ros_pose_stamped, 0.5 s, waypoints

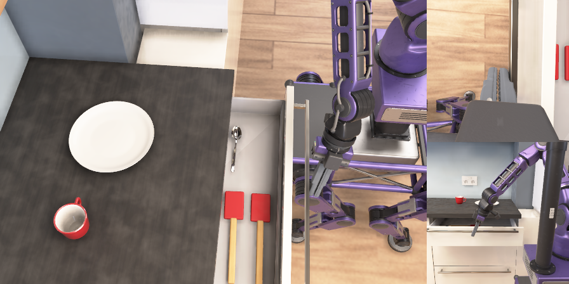R 259 416 77, 19 37 -91, 98 -8 17, 2. Camera 419 951 1120, 7 -53 -85, -99 -10 -2
pose: {position: {x: 0.2586, y: 0.4159, z: 0.0768}, orientation: {x: -0.706, y: -0.675, z: -0.202, w: 0.071}}
gripper: {position: 0.0022}

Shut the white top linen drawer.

pose: {position: {x: 0.3641, y: 0.4169, z: 0.0772}, orientation: {x: -0.736, y: -0.640, z: -0.220, w: 0.036}}
gripper: {position: 0.0063}
